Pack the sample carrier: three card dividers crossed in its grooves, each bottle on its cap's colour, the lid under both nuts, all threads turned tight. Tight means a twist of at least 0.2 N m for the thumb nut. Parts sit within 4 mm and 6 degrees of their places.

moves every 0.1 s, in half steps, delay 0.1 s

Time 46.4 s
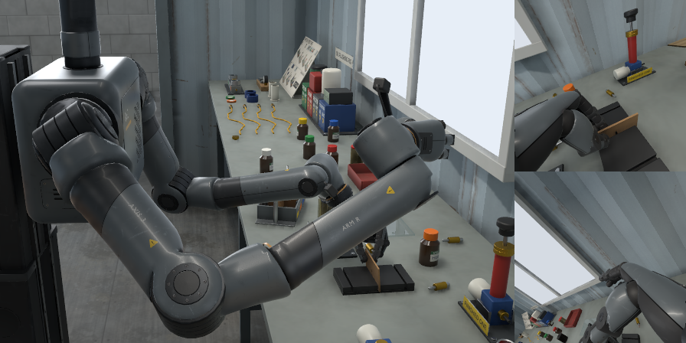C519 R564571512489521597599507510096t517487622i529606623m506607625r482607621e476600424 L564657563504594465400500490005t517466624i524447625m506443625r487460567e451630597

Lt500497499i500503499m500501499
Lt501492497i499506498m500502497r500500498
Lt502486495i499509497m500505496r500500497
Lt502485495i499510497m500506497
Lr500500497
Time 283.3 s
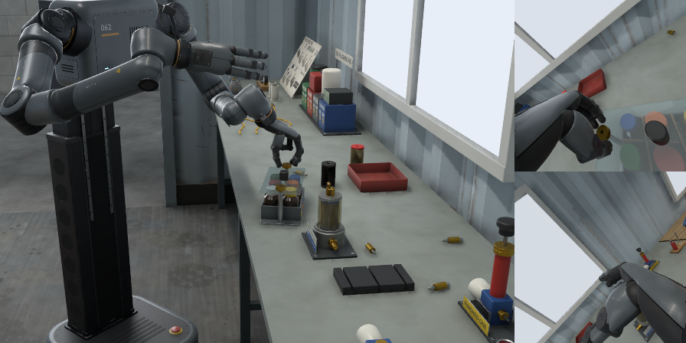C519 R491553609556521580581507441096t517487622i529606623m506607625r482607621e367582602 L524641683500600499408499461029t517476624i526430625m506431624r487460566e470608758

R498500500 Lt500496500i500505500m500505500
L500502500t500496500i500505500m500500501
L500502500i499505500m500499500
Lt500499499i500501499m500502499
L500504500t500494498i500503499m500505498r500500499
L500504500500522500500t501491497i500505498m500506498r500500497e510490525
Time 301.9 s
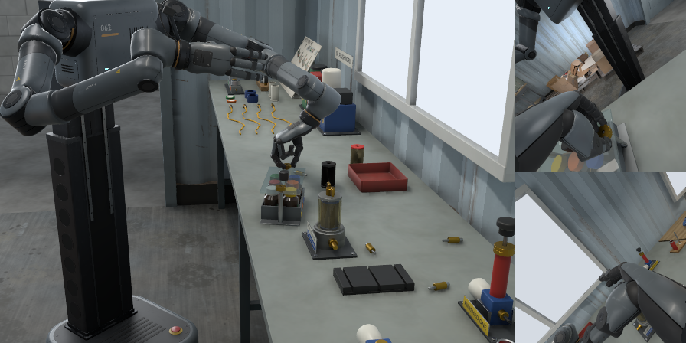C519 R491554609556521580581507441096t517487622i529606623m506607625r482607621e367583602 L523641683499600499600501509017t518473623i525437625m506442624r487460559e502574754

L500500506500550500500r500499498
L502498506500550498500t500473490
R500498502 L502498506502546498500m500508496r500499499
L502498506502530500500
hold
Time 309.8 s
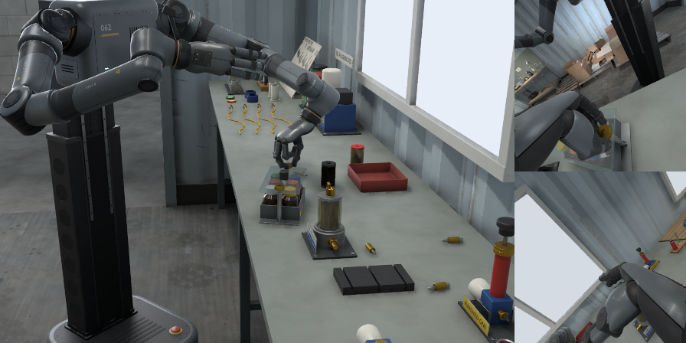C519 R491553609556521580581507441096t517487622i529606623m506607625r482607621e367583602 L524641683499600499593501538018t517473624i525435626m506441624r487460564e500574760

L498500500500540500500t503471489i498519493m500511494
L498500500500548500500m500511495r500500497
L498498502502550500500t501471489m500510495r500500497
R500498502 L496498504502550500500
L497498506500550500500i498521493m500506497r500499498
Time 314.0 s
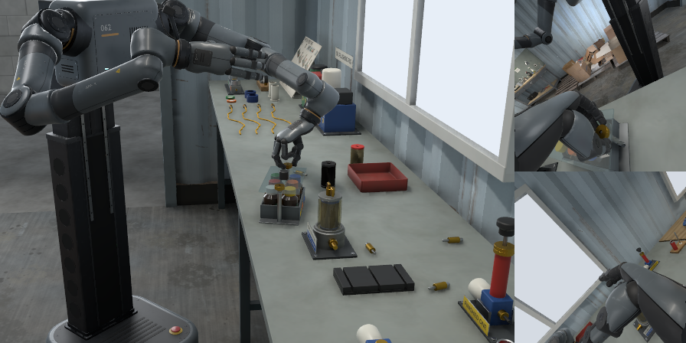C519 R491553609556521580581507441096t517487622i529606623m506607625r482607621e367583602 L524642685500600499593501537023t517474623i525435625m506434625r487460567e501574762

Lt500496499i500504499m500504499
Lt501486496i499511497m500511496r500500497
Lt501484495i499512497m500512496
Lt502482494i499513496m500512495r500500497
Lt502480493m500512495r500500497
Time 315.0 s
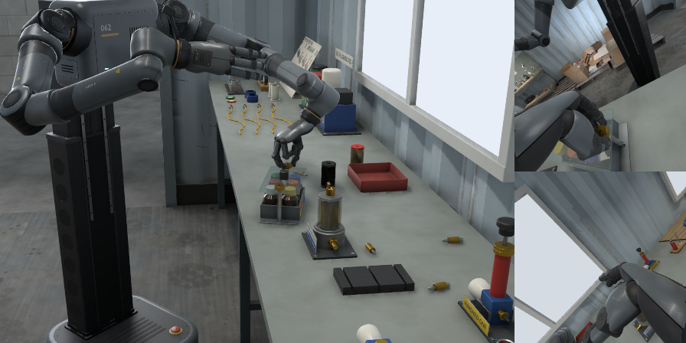C519 R491553609556521580581507441096t517487622i529606623m506607625r482607621e367583602 L524642685500600499595501530018t518471623i525437625m506436624r487459560e501574761

L502498500502558500500i499516494m500516493
L502498500502556500500m500515493r500499498
L504498498500556500500t499473489r500499499
L504498498500544500500
L502498498500522500500
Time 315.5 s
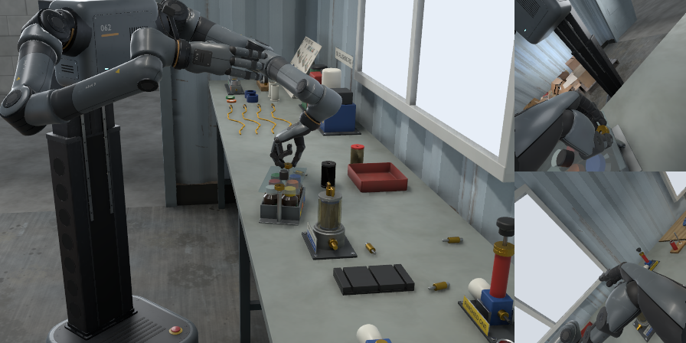C519 R491553609556521580581507441096t517487622i529606623m506607625r482607621e367583602 L524642685499600499598501480015t523469623i525437624m506437624r487458557e502574748

Lt495474489m500514494r500499499
L500498498500502498500
R498500500
L498498498t494474489
L498498498500504500500
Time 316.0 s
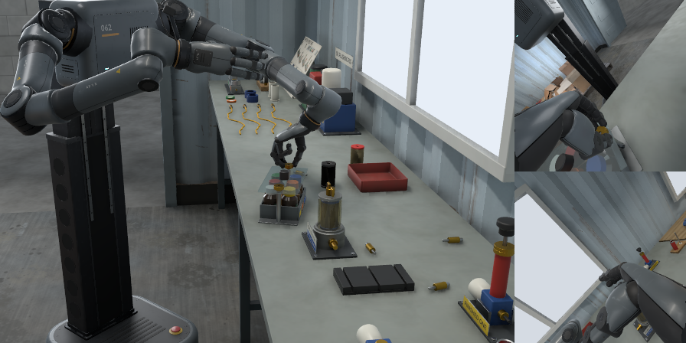C519 R491553609556521580581507441096t517487622i529606623m506607625r482607621e367583602 L525642685500600499597500475015t522469623i525439624m506437624r486457556e502573746

L498498498500520500500
L498498498500540500500t494473489i499512496e504486476
L498498498500536500500
Lt494474489i500507497m500516493
hold
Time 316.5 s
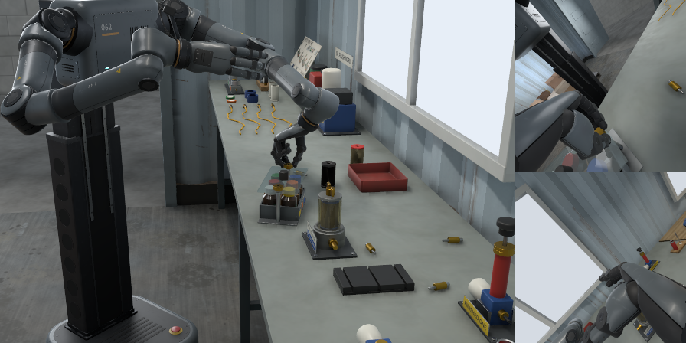C519 R491553610556522580581507441096t517487622i529606623m506607625r482607621e367582602 L525642686499600499590500456011t519468622i524445622m506436625r486457556e502571744

hold
R496500496 L493496489t497479492i500502499m500515493e505490494
Lt499492497i500500501m500507497e506486496
L493494491t500501500i500499501m500501500
L493494491500496500500t500502500i500498500m500501500e504488500
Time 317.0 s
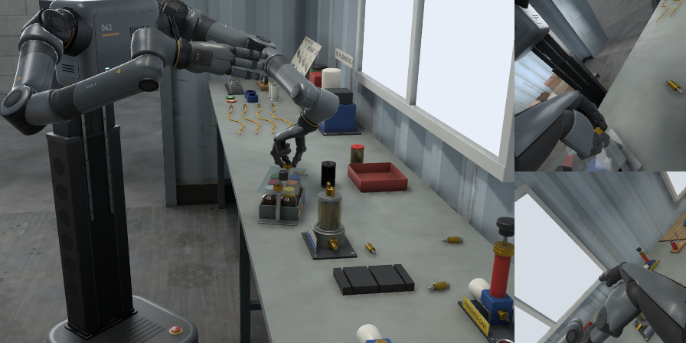C519 R491553610556521580581507441096t517487622i529606623m506607625r482607621e367583602 L525642686499600500590500455010t518467622i524446622m506434625r486457556e503570743

L493494491500460500500t499502500i500498500m500499500e503492518
L493496491498422500500t499502500i500497500m500499499e502498546
L495498492498404498500t500505500i501494500m500498498r500500501e498504568
R500500500 L497500492498406500500t499509501i501485502m500496499r500501505e492508575
R502500500 L502500496498434500500t499508501i502483502m500496499
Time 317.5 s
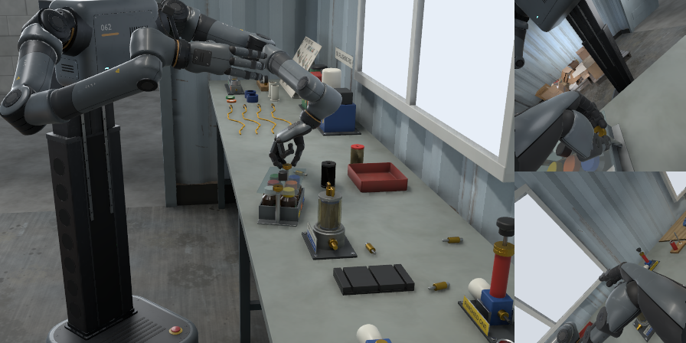C519 R491553609556521580581507441096t517487622i529606623m506607625r482607621e367583602 L524642685500600500600500510020t518471622i525440622m506429625r486457557e504569752

L502500498498468500500t499506501i502483502r500501505
L500502500500488502500i501494501m500501500r500501505
Li500501500r500501505
Lr500501504
Li500503500
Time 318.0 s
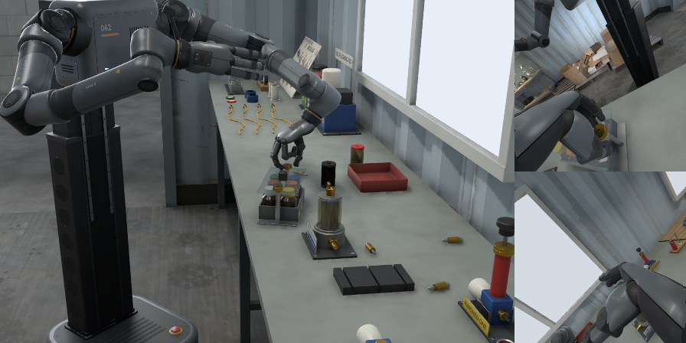C519 R491553609556521580581507441096t517487622i529606623m506607625r482607621e367583602 L524642684499600499595501532036t517479623i526426624m506427625r487459565e503570759

R500500500 L498500500t500499500m500502500
L496500494t500498500
L493500487t500491499i500503500m500504499r500500499
Lt500499500i500501500m500501500r500500501
L498500496t500493499i500504499m500504499r500500499
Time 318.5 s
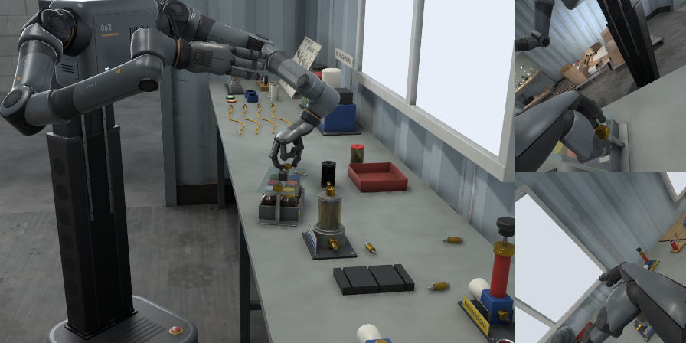C519 R491553609556521580581507441096t517487622i529606623m506607625r482607621e367583602 L523642683499600499595501532028t517474623i526429625m506430624r487459566e502570758

Lt500504500i500499500m500498500r500500501
R498500500 Li500499500
L498500498t500505501m500497501
Lt500502501
hold
hold
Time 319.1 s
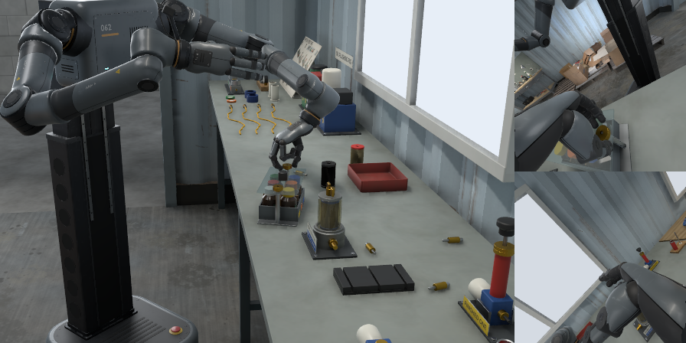C519 R491553609556521580581507441096t517487622i529606623m506607625r482607621e367583602 L523642682499600499595501532033t517478624i526429624m506429625r487459567e502570758

hold
L500498498
hold
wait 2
Lt500494500i500504501m500505500
hold
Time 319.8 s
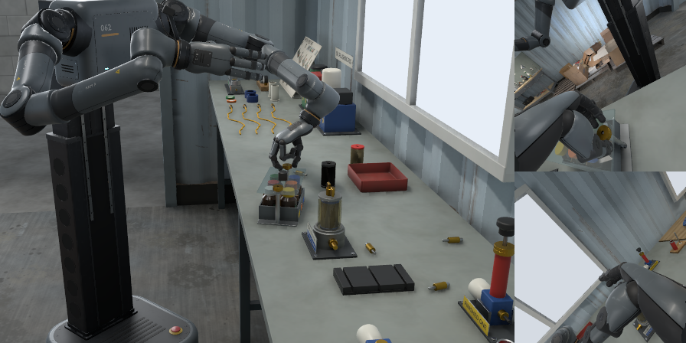C519 R491553609556521580581507441096t517487622i529606623m506607625r482607621e367583602 L523642682499600499595501532033t517478624i526429624m506428625r487459567e503570758

Lt500494500i500505500m500506500
L500500500t500500499i499507500m500506500
Li499507500m500506500
Li499506500m500506500
Li500500499m500506500
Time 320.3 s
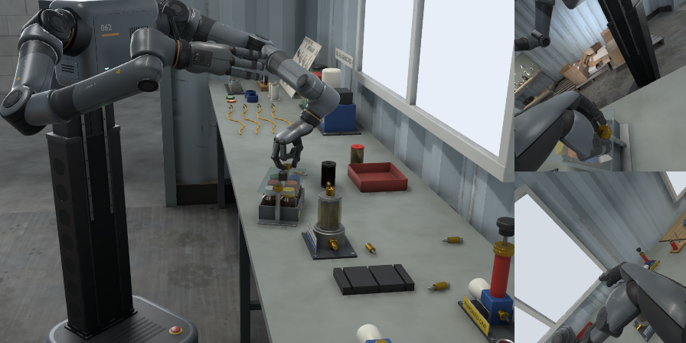C519 R491553609556521580581507441096t517487622i529606623m506607625r482607621e367583602 L523642682499600499595501532023t517475624i525435625m506437625r487459567e503570758

Lm500506499
Lt501488497i499509497m500505497r500500499
Lt502478494i499515496m500508495r500500497
L502500502
R500498502 Lt502477493i499515495m500509495r500500497
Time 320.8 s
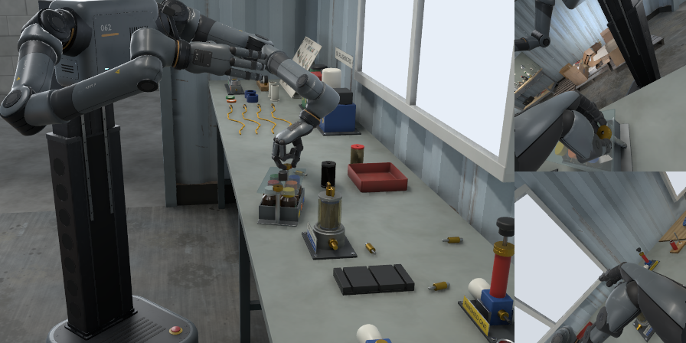C519 R491553609556521580581507441096t517487622i529606623m506607625r482607621e367583602 L523642682499600499595501532019t517474623i525437625m506441624r487459566e503570758

Lt502476493i499516495m500510495r500500497
Lt502478493r500500497
Lr500500497
Lt503475492i499517494m500511495r500500497
Lt503472490i498519493m500512494
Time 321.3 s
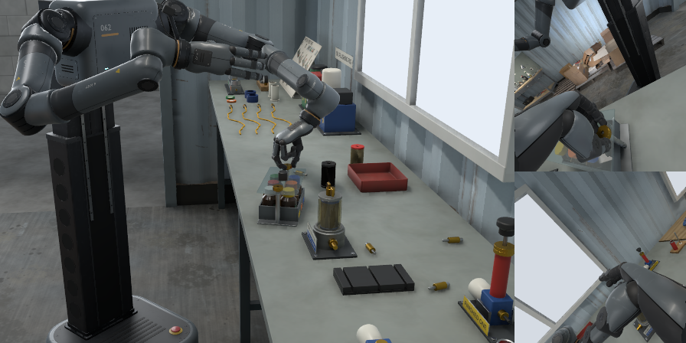C519 R491553609556521580581507441096t517487622i529606623m506607625r482607621e367582602 L523642682499600499595501532018t517474623i525437625m506441624r487459561e503570758

Lt504469488i498520492m500514493r500499497
Lt503472490i498519493m500512494
Lt502479494i499516495m500509496r500499498
Lt502477493i499516494m500510495r500499499
R500500500 L500500500t503474491i499518493m500512494r500499499
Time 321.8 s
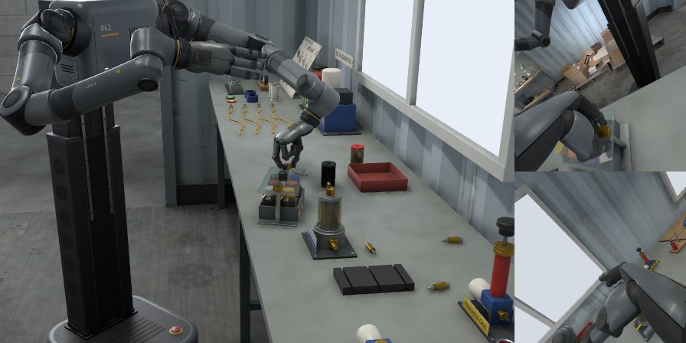C519 R491553609556521580581507441096t517487622i529606623m506607625r482607621e367582602 L523642682499600499595501532018t517473623i525438625m506441624r487458557e503570758

Lt503470489i498520492m500513493
Lt503476492i499516495m500510495r500499499
Lt502483495i499512496m500507497r500499498
Lt501491498i499508498m500503499
L500500504t501494499i499507498m500502499
R500500500 Lt501496499i499506498m500501499r500500501
Lr500501503
L502502504t501496499
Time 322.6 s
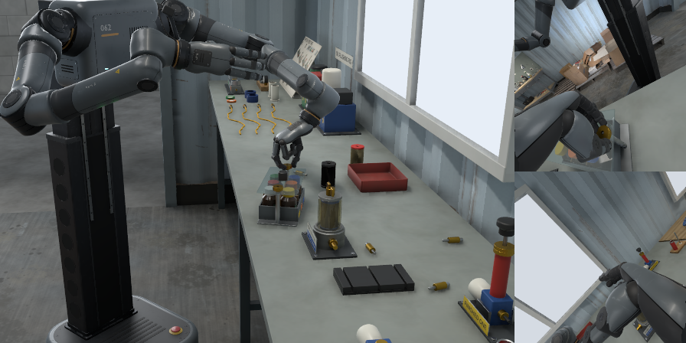C519 R491553609556521580581507441096t517487622i529606623m506607625r482607621e367583602 L523642682499600499595501532020t517475623i525437625m506440625r486457555e503570758

L502502506r500501503
R502500502 Lt500497500i500506499m500501500r500501502
Lr500501502
Lr500501502
Lt500499499i500503499r500500501
L500502506t500500499i500500499m500501500r500499499
Lt500501500i500499500m500499500
Lt500502500i500498500m500498499
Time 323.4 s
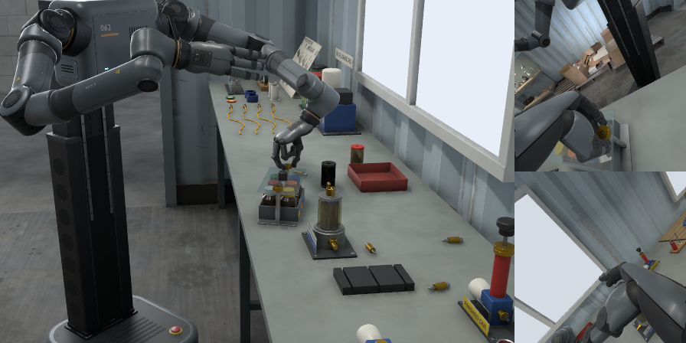C519 R491553609556521580581507441096t517487622i529606623m506607625r482607621e367583602 L523642682499600499595501532022t516475623i525436625m506439625r487458559e502570758

Lt500503500i500498500m500498499
Lt500503500i500498499m500498499
Li500497500m500497500
Lt501500500
R498500500 L498500500t501498500
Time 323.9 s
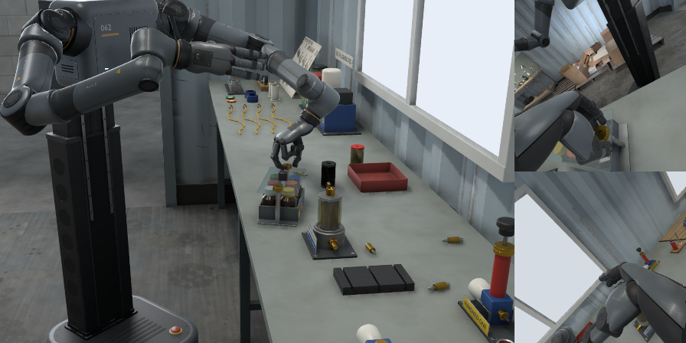C519 R491553609556521580581507441096t517487622i529606623m506607625r482607621e367583602 L523642683499600499595501533029t516478623i525432625m506434625r487458559e502570759

hold
Lm500501500
hold
L500500498
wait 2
Lt500496501i499508499m500505500r500502508
L500500498
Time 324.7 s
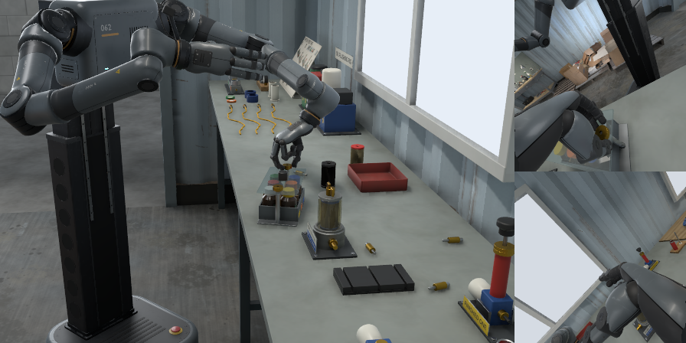C519 R491553609556521580581507441096t517487622i529606623m506607625r482607621e367583602 L523642683499600499595501532027t517476623i525431625m506434625r487458559e502570758

Li499508499m500506499
Li500501499m500502499
L502500500t501486496i499506498m500506497r500500499
Lt502474491i499512496m500512495r500500497
Lt503466486i499517494m500516492
